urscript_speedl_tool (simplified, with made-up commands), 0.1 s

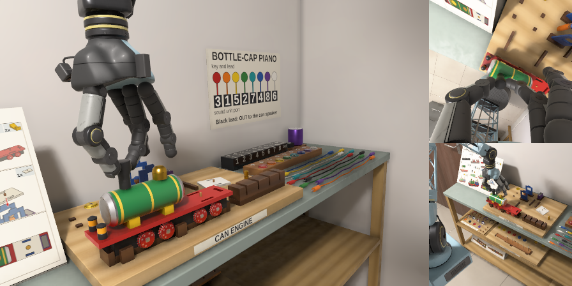R -150 100 436, -1 100 0, 40 0 92, 18, tips 0 -22 175, 30 95 176, 0 19 177, -30 94 176. Camera 280, -1 19 98, 100 6 0

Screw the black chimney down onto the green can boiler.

speedl(in_tool([-0.004, 0.009, 0.000, -0.02, 0.00, 1.84]), a=5)
rq_move(250)
set_thumb([0.000, 0.000, 0.000])
set_index([0.000, 0.000, 0.000])
set_middle([0.000, 0.000, 0.000])
set_ring([0.000, 0.000, 0.000])
